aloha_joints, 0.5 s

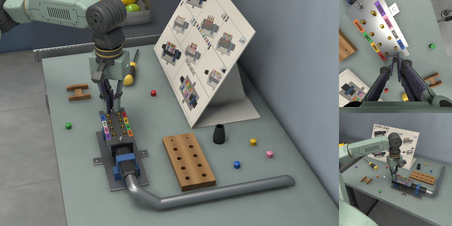R joints -63 110 72 108 65 100 70, 657 33 87, 0 0 -100, -86 51 0, 8. Torso joints 582. Camera 521 -1103 905, 19 78 -60, 97 -24 0
[-1.097, 1.919, 1.248, 1.881, 1.139, 1.754, 1.230, 0.07, 0.582]

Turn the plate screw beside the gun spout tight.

[-1.060, 1.864, 1.216, 1.867, 1.174, 1.811, 2.001, 0.00, 0.582]
